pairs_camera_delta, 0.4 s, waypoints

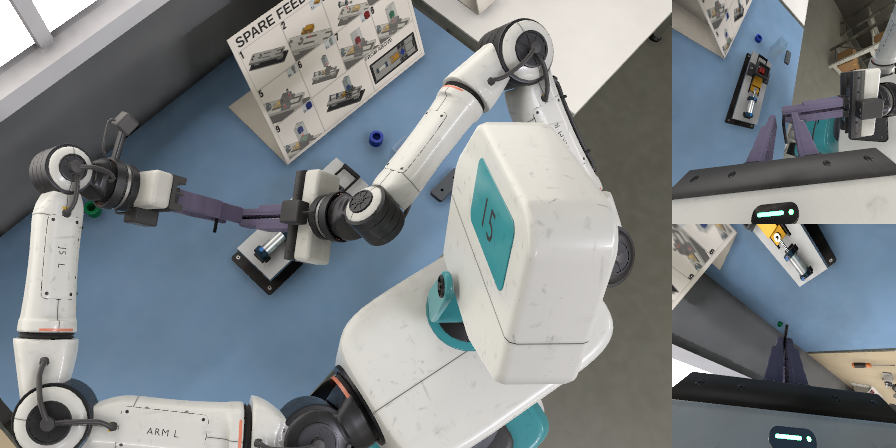R -135 -8 1008, -72 1 69, -13 98 -15, 5. L -169 -15 986, 68 20 70, 72 -1 -70, 28. Base. Camera 1197, 4 -38 -92

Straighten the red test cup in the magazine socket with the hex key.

R: position x=+0 y=+0 z=+0 grip=-4 | L: position x=+0 y=+0 z=+0 grip=-28 | base forward=+0 left=+0 turn_left=+0.0
